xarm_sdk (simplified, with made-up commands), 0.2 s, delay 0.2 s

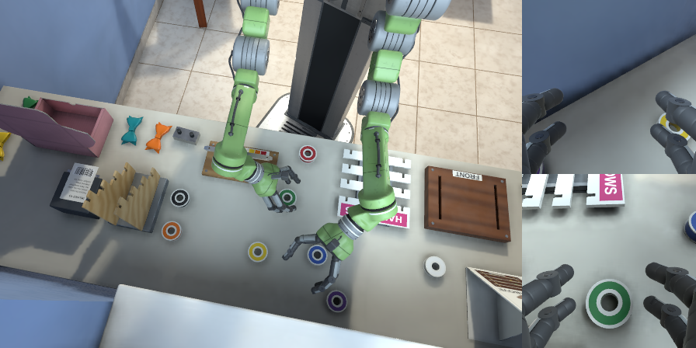R 488 172 59, -27 62 -74, 92 40 0, 67, tips 19 -41 147, 18 43 147, -18 43 147, -18 -43 147. L 663 315 132, 84 -23 -50, -26 -97 0, 87, tips 18 52 147, 18 -52 147, -18 -51 147, -18 51 147. Base. Camera 794 267 1013, -30 -20 -93, -56 83 1
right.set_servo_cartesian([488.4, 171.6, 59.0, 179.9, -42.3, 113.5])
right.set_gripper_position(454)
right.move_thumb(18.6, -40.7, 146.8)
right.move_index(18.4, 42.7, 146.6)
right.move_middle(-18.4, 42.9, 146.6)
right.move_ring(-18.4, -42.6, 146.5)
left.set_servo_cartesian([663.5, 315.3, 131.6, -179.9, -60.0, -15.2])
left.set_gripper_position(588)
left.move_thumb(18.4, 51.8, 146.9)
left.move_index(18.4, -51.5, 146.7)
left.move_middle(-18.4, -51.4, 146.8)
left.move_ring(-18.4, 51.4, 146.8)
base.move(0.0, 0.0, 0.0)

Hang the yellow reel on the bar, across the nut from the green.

right.set_servo_cartesian([485.6, 176.3, 29.4, 179.9, -41.8, 114.1])
right.set_gripper_position(365)
right.move_thumb(18.6, -35.8, 146.8)
right.move_index(18.4, 34.7, 146.6)
right.move_middle(-18.4, 34.9, 146.6)
right.move_ring(-18.4, -34.6, 146.5)
left.set_servo_cartesian([663.5, 315.5, 131.5, -179.9, -60.0, -15.2])
left.move_thumb(18.4, 51.2, 146.3)
left.move_index(18.4, -51.8, 146.7)
left.move_middle(-18.4, -51.7, 146.7)
left.move_ring(-18.4, 51.7, 146.8)
base.move(0.1, 0.0, 0.0)
